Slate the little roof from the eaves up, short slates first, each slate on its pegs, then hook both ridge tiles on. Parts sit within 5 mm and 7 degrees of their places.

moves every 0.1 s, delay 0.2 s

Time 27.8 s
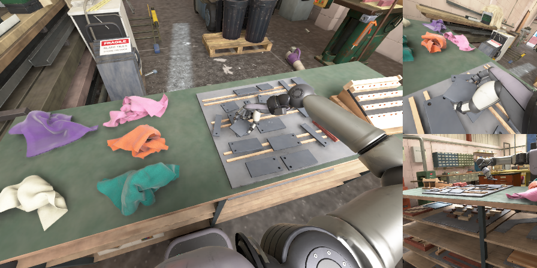C553 R538608341462585465431499572036t513506605i512570605m505538553r491536547e601571273 E486553

R509496464499458501500e495500513
R508497468499458500500e493500516
R506498472498460500500e492501518
R505499476498464500500
R503500481498471500500
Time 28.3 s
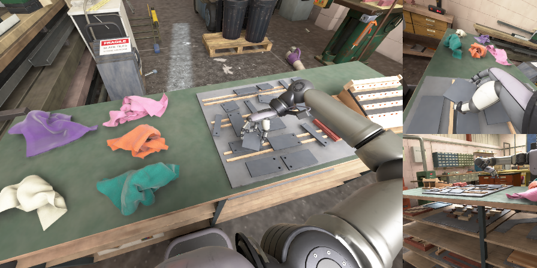C553 R544607325488585449402498521036t513506605i512570605m505538553r491536547e600571276 E486553

R503502485499478500500
R502502490499486499500
hold
hold
R499500499500499500500
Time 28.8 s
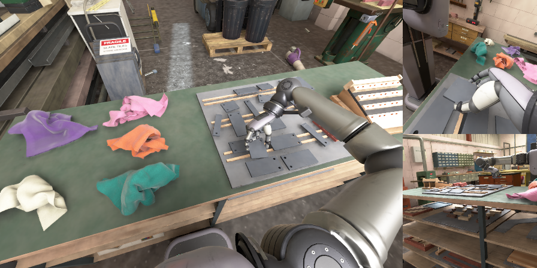C553 R546607318507584446401499485036t513506605i512570605m505538553r491536547e597571281 E486553

hold
hold
hold
B500496500
R499499500 B500490500
B500483500
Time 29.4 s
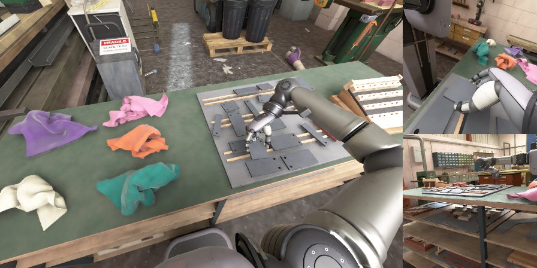C553 R546608318508584446401499484036t513506605i512570605m505538553r491536547e597571282 E486553

B500476501
B500468501
B500462501
B499456501
B499451501
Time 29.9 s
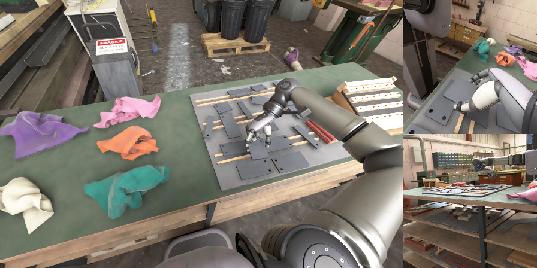C553 R547608318508584446401499484036t513506605i512570605m505538553r491536547e596571281 E486553

B500445501
B500440501
B500436501
B499433502
Rt501521497 B500430502
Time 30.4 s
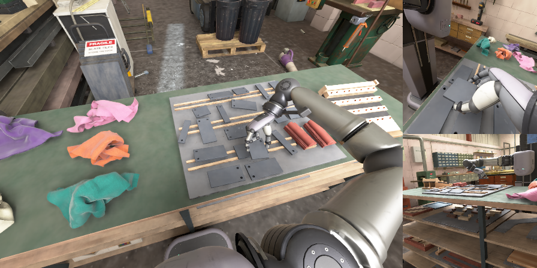C553 R547608318508584446401499484036t513506605i512570605m505538553r491536547e594571281 E486553

B500428502
B500426501
B499425501
B499425501
B499426502
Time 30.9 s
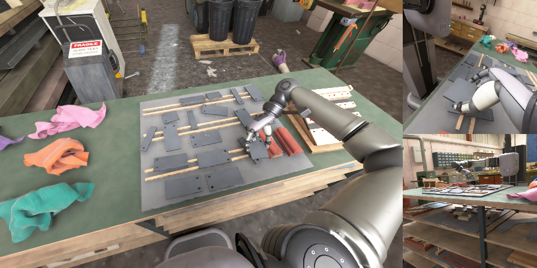C553 R546608318508584446401499484036t513506604i512570605m505538553r491536547e593571281 E486553

B500427502
B500429502
B500432501
B499435501
B500439501
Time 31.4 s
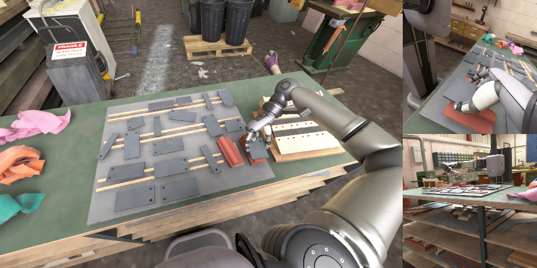C553 R546608318508584446401499484036t512506604i512570605m505538553r491536547e593571281 E486553

B500444502
B500449501
B499454501
B500460501
B500466501
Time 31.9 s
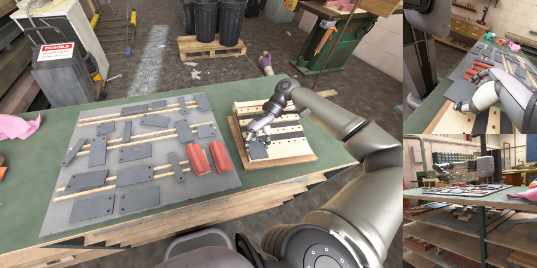C553 R546608318508584446401499484036t512506604i512570605m505538553r491536547e594571281 E486553

B500473500
B499480500
B500488500
hold
hold
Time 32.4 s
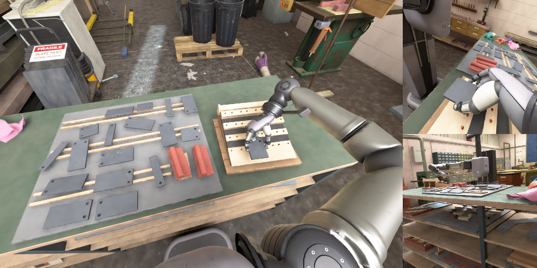C553 R546608318508584446401499484036t512506604i512570605m505538553r491536547e596571281 E486553

hold
hold
hold
Rt500521498
hold
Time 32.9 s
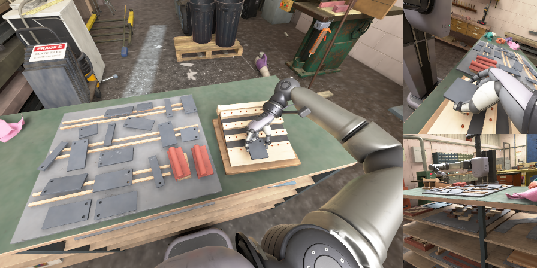C553 R546608318508584446401499484036t512506604i512570605m505538553r491536547e597571282 E486553

hold
R500506498
R501514496
R501519497
R500519499
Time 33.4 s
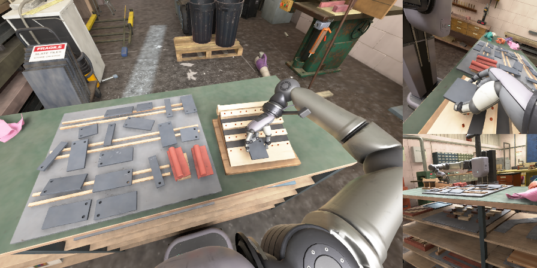C553 R546609318508584446401499484036t511506604i512570605m505538553r491536547e597571282 E486553

R499516502
R499512502
R499508501
R499505501
hold
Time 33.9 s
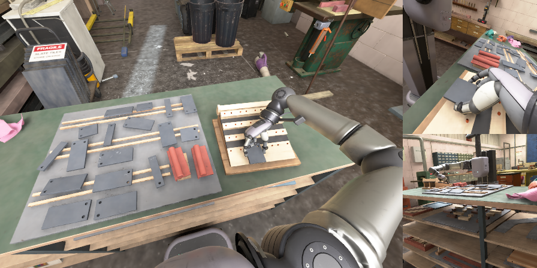C553 R547616318508584446401499484036t511506604i512570605m505538553r491536547e597572282 E486553

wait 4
R499500500
hold
hold
Rt501511500i501489500
Rt499500500i500500501
